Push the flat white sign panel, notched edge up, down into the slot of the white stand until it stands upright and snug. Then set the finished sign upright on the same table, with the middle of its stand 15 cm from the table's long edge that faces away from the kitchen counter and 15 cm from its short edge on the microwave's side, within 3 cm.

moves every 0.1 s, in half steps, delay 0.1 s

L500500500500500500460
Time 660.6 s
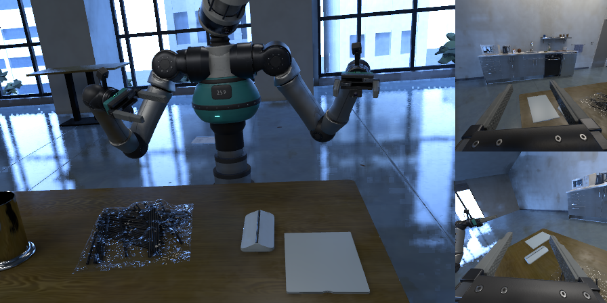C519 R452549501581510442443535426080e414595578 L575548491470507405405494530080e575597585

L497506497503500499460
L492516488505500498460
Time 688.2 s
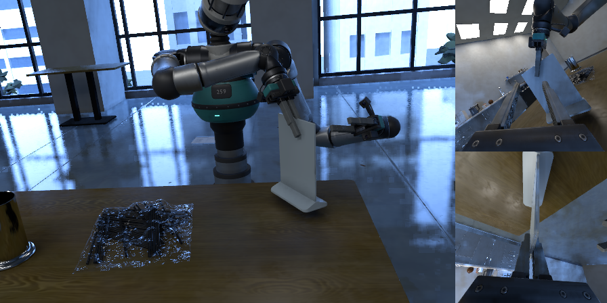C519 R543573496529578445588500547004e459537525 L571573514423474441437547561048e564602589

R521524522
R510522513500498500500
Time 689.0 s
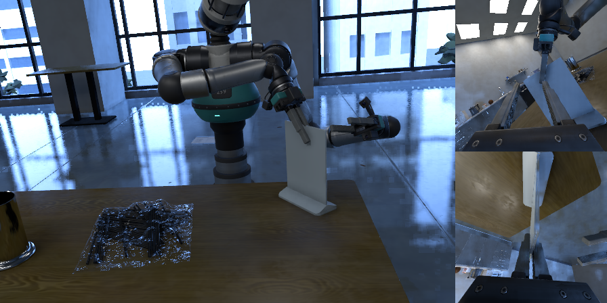C519 R548579501533578447585500553004e461541526 L571573514423474441437547561048e564602589

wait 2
R500500500500500500540
hold
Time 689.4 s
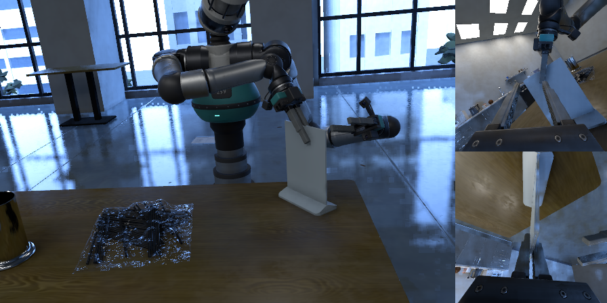C519 R548579501533578447585500553004e461541526 L571573514423474441437547561048e564602589

hold
hold
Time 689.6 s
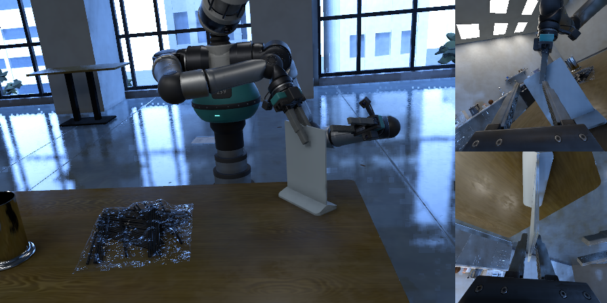C519 R548580501533578447585500553016e461541526 L571573514423474441437547561048e564602589

hold
R500498500
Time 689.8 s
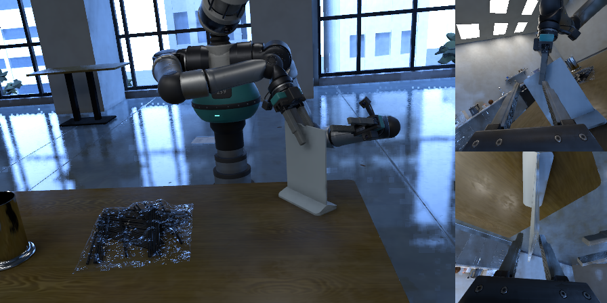C519 R548580501533578447585500553038e461541526 L571573514423474441437547561048e564602589

R498490504
R496478509
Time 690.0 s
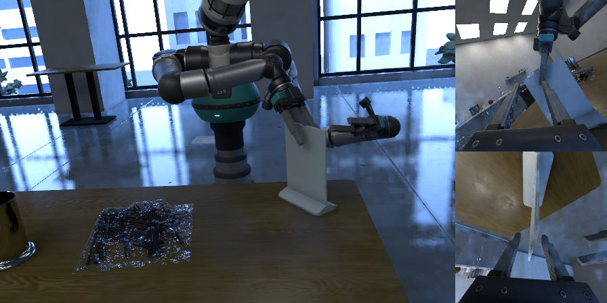C519 R548579501533578447585500553044e461541526 L571573514423474441437547561048e564602589

R491460516e495484498
R487444520e495480498
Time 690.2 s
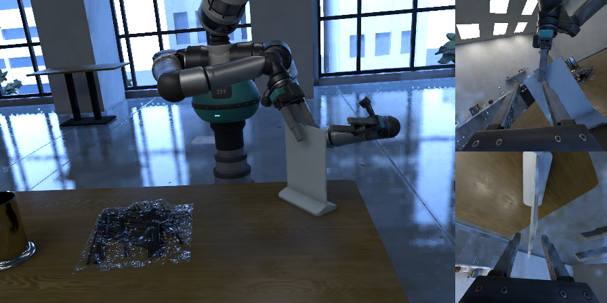C519 R548576503533578447585500553044e461539526 L571573514423474441437547561048e564602589

R482428525
R481420529
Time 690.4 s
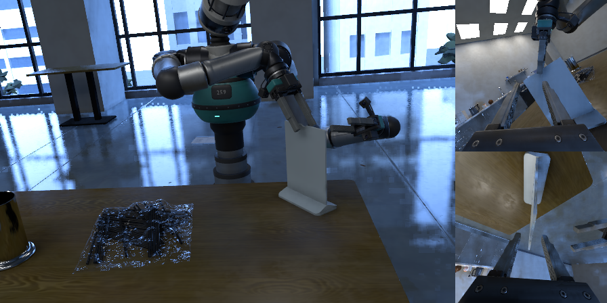C519 R546569505533578447585500553044e461537526 L571573514423474441437547561048e564602589

R483426529
R485438524502500501500
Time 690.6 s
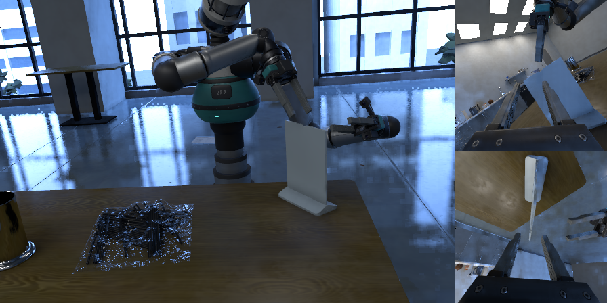C519 R544562508533578447585500553044e460532526 L571573514423474441437547561048e564602589

R488456517e497460503
R493472510e492462503
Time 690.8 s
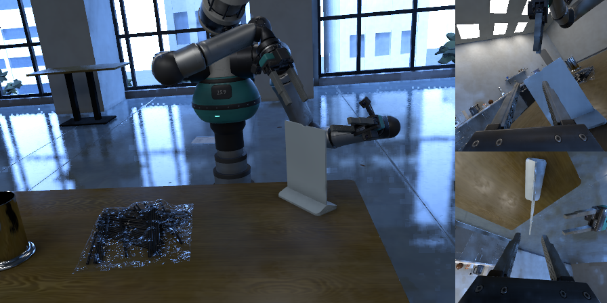C519 R542554511533578447585500553044e460528526 L571573514423474441437547561048e564602589

hold
R500498500
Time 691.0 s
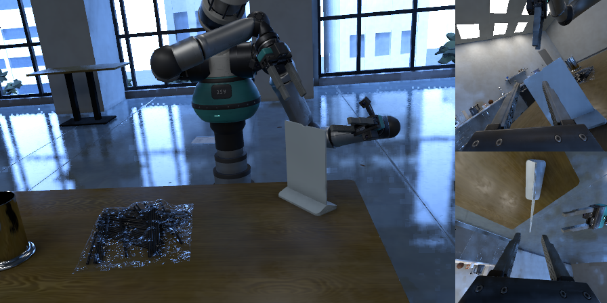C519 R541551512533578447585500553044e459523526 L571573514423474441437547561048e564602589

hold
hold
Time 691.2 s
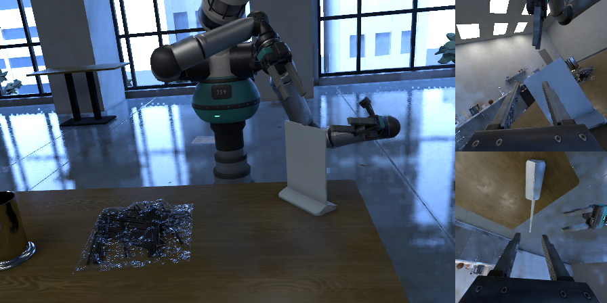C519 R541551512533578447585500553044e459523526 L571573514423474441437547561048e564602589

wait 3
R500502500
hold
hold
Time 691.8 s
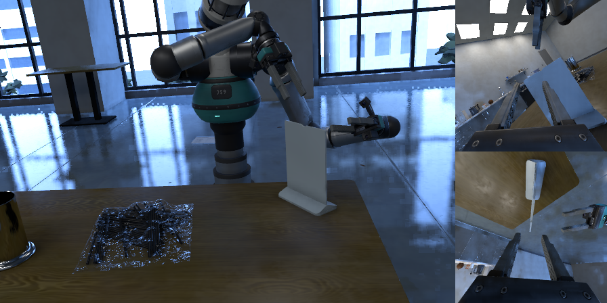C519 R542552512533578447585500553044e459523526 L571573514423474441437547561048e564602589

hold
hold
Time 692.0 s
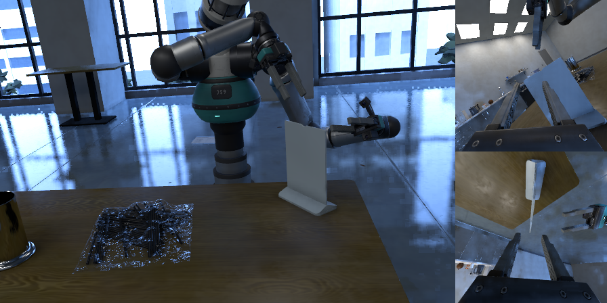C519 R542552512533578447585500553044e459523526 L571573514423474441437547561048e564602589

hold
hold
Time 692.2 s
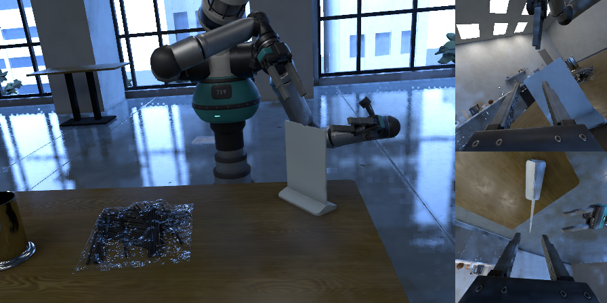C519 R542552512533578447585500553044e459523526 L571573514423474441437547561048e564602589

hold
hold
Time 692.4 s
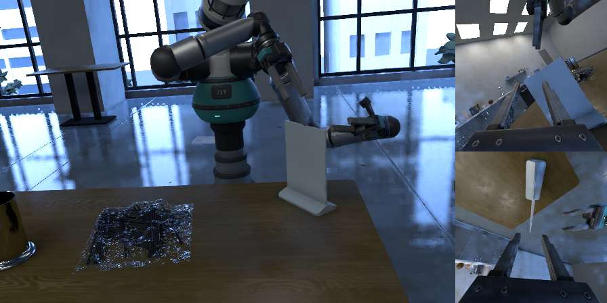C519 R542552512533578447585500553044e459523526 L571573514423474441437547561048e564602589

hold
hold
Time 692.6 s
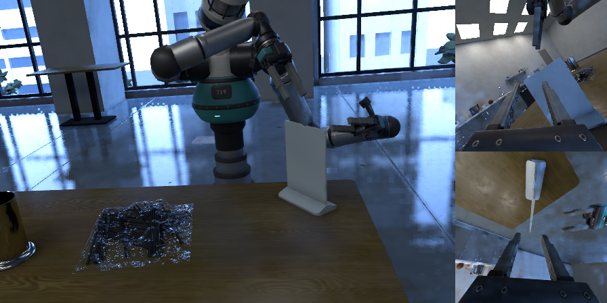C519 R542552512533578447585500553044e459523526 L571573514423474441437547561048e564602589

done
